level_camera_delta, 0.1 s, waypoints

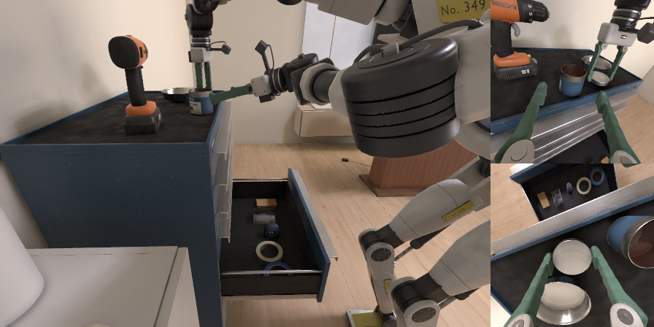R -149 169 896, 0 100 0, -17 0 -99, 78. L -60 136 731, -85 29 45, 47 0 88, 106. Camera 798, 0 45 89, 100 0 0

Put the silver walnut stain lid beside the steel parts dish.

R500517501500498501491 L526483487499500500500
